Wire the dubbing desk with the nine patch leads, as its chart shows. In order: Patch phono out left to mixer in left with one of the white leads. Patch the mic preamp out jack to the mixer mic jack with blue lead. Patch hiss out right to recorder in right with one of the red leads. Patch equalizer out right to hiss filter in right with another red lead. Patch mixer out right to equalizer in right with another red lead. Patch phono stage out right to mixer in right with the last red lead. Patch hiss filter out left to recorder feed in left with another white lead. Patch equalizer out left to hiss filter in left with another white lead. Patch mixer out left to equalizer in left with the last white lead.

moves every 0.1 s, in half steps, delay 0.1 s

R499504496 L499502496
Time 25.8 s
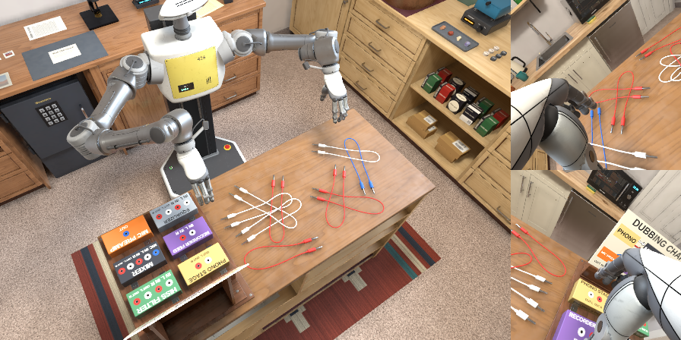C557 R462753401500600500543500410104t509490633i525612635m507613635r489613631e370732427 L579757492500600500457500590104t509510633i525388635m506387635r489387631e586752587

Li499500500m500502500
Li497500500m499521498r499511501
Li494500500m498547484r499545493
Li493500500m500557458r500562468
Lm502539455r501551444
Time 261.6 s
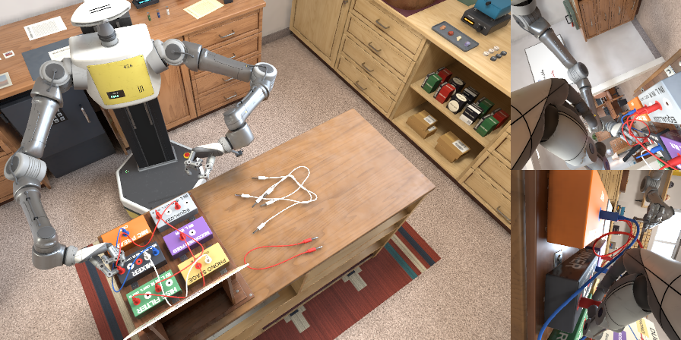C557 R391802345572548449561493579000t518540622i519562623m507548568r489547560e301769422 L450773422464527411593500462013t516470622i518429623m507453580r489457571e515761536

Rt505536479
Rt505536479
Rt505536479
Rt505535479i508469476 L500504494
R500524494t503526486i505476484m500499503r500499502
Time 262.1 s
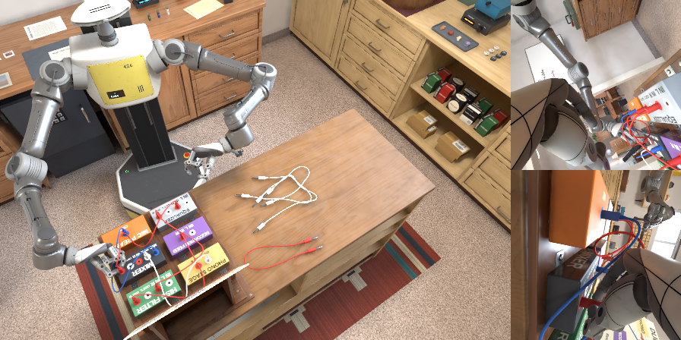C557 R391802345571548449561494579000t518540622i519562623m507548568r489547560e302769422 L450773422464527411593500462013t516470622i518429623m507453580r489457571e515761536

R500518494t500507496i501494496m500499506r500497507
R500510494500500500500t499493500i499507501m500498509r500498506 L500504494501500498500
R498504494t499491500i499510501m500500505r500498508 L500504494503498497500
R500496494t498490501i498510502m500500502 L500504494506498498500
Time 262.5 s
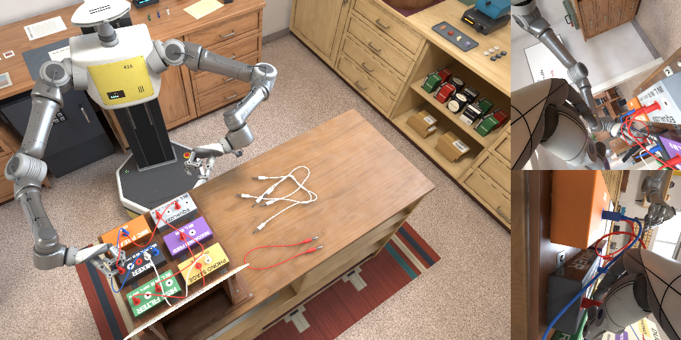C557 R391803345571548449561494579006t517534622i518567623m507546576r489544568e301770422 L450773421464528411593500463013t516470622i518429623m507453580r489457571e516760536

R497492497t499495501i499505501m500500502 L502504493508496498500
R482480501t500499500i500500501m500500504 L502506493509496496500
R460464504t500501500i500499500e426482509 L502506491507496496500
R439444503498500501500e410470511 L500506492506498498500
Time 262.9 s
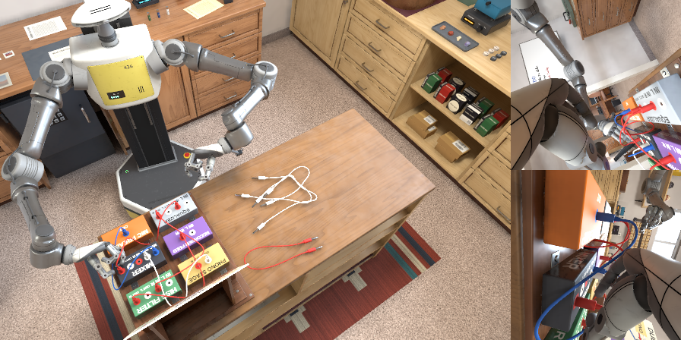C557 R387798346571548449561494579013t516530622i518571624m507547580r489543571e295768422 L451774420467533412594500465013t516470622i518429623m507453580r489457571e516757535

R429434504t500501500e410462511 L500506492506498498500
R434434501501504504500i500499500 L500506494506498498500
R446440499506510507500 L502506493
R467452498511518512500 L502506493504498499500
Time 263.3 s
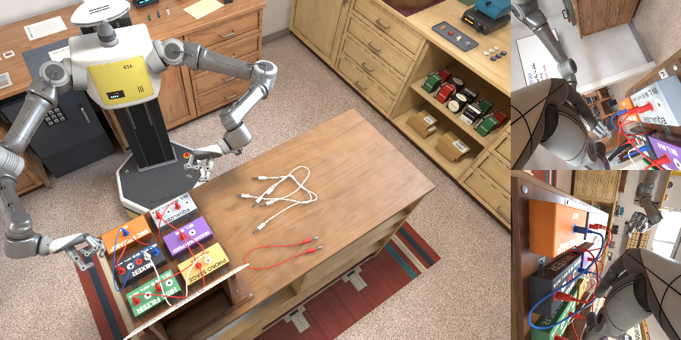C557 R373784347568550447564495577012t516530622i518571624m507547580r489543571e281760424 L451774419469537412594500466013t516470622i518429623m507453580r489457571e516756534

R479462499515524517500 L504508493504498499500
R489470499517526518500 L502506493504498499500
R493474498519526518500 L503506495504498499500
R498476499519528516500e474434505 L502506493503498497500
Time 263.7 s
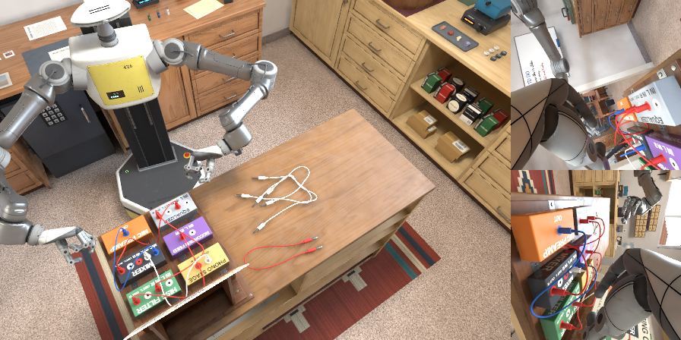C557 R369777348551564443577496564012t516531622i518571624m507547580r489543571e275750425 L451775419470539413595500468013t516470622i518429623m507453580r489457571e516755533

R502478499520528515500 L502506493503498497500
R504480501520528515500 L502504493504500499500
R508482500522528513500 L503506495504500499500
R512482499522528513500 L503506495504498499500
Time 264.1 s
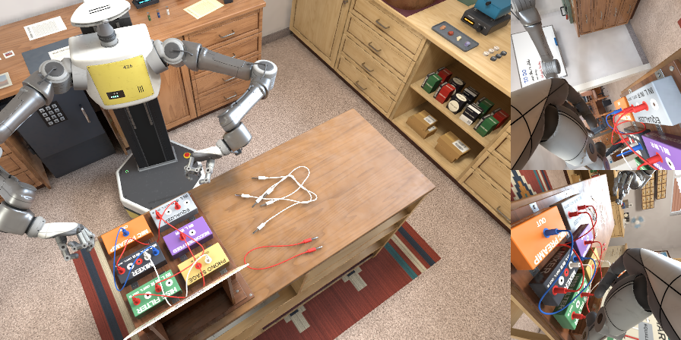C557 R369773349532577445589496546012t516531622i518571624m507547580r489543571e276740424 L451776418471542414595500468013t516470622i518429623m507453580r489457571e516754532

R515486500523528510500 L502506493504498499500
R517486502523528510500 L502504493504498499500
R519488501523528509500 L502504493504498499500
R523490500525528508500 L503506495504498499500
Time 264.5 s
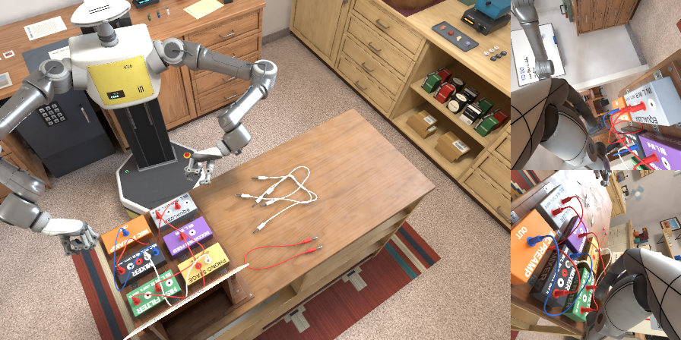C557 R372769350516587454596497527012t516531622i518571624m507547580r489543571e281733423 L452776417473544414595500469013t516470622i518429623m507453580r489457571e516752531

R523492500522526507500 L501506496
R516496498516518504500 L501506496502500499500
hold
R499502496
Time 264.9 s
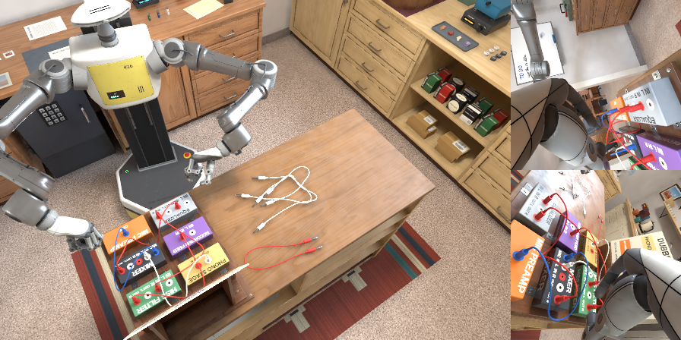C557 R375768351507592462599498514012t516531622i518571624m507547580r489543571e286730421 L452777417473545415595500470013t516470622i518429623m507453580r489457571e515752530

hold
hold
hold
R503504497
hold
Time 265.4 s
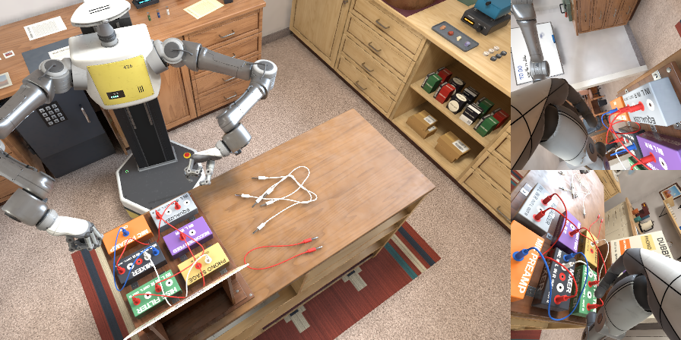C557 R374768351508592462599498514012t516531622i518571624m507547580r489543571e286730421 L452777417473545415595500470013t516470622i518429623m507453580r489457571e515752530

hold
hold
R512500497511510501500e499478504 L501504496502500499500
R523498500519522503500 L500504494504498499500
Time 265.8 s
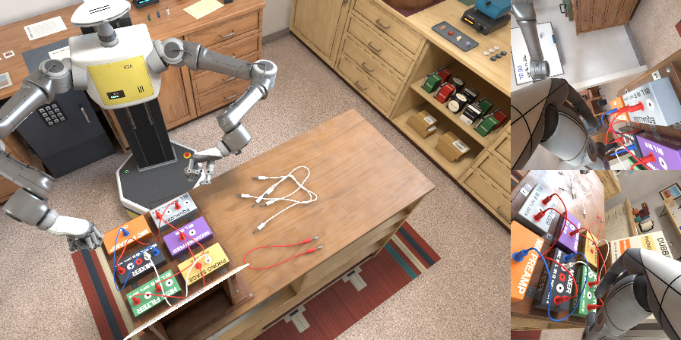C557 R375768351507593463599498514012t516531622i518571624m507547580r489543571e287729421 L452777417473545415595500470013t516470622i518429623m507453580r489457571e515752530

R532496502523528502500 L502504493
R532496502525528502500 L503504495502498499500
R533496502527528499500 L503506495504498499500
R533498502525528500500
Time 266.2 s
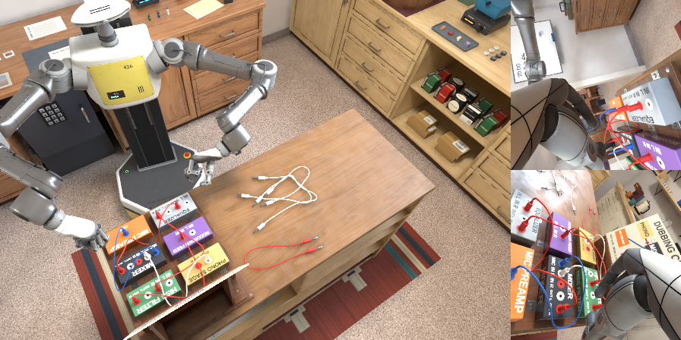C557 R381767353500598479600498494012t516531622i518571624m507547580r489543571e295726420 L452777416475547416596500471013t516470622i518429623m507453580r489457571e515751529

R535500501524528498500 L500506494504500499500
R536502503524526496500 L500506494504500499500
R538502503525526493500 L500504494504498499500
R540502504525528493500 L500502494
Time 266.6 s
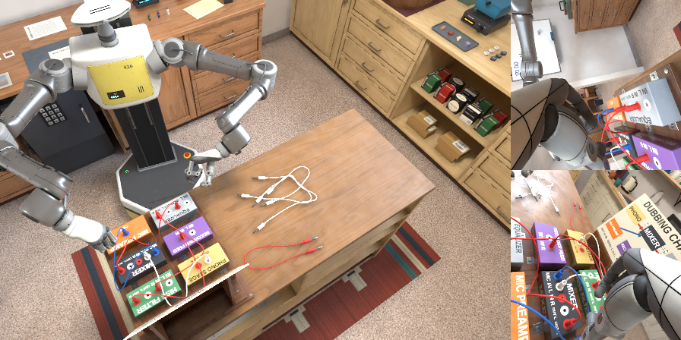C557 R388767355500600497597499474012t516531622i518571624m507547580r489543571e303725419 L452778416475550417596500471013t516470622i518429623m507453580r489457571e515750529

R540502504523528492500e511484501 L500504494502498499500
R540504504522528490500 L503506495504498499500
R542506504522528488500 L501504496
R542508504522526488500 L500504494504500499500
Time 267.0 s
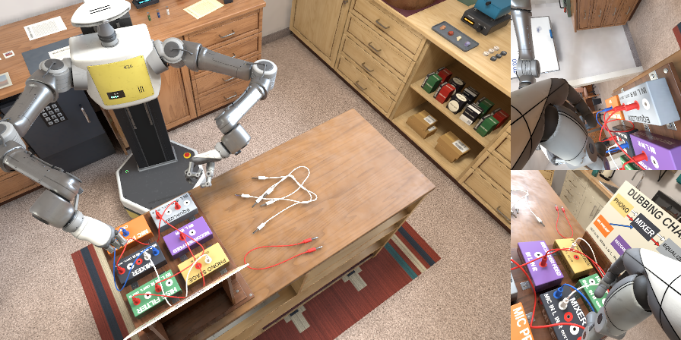C557 R397766358507599513589499455012t516531622i518571624m507547580r489543571e309725418 L453778415477551417596500473013t516470622i518429623m507453580r489457571e515750528

R542508504522526488500 L500506494504500499500
R543508505521528486500 L500504494504498499500
R541510506521528484500 L501504496504498499500
R541510506520528482500 L501502496
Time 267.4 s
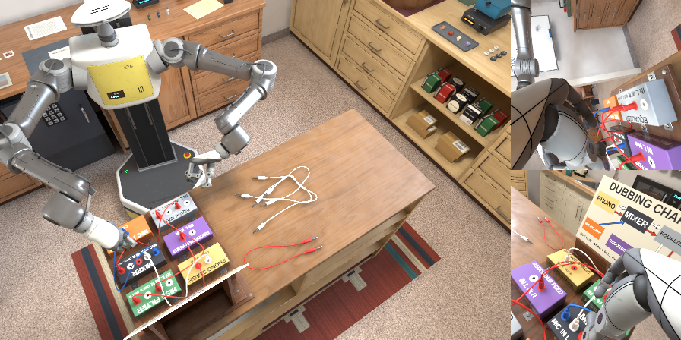C557 R406767360520595526579500439012t516531622i518571624m507547580r489543571e311727418 L453779415478554419596500474013t516470622i518429623m507453580r489457571e515749527

R541512506518526483500e484492502 L500504494504498499500
R538514505518528481500
R536514505518528481500
R532514504515528480500 L501504496502500499500
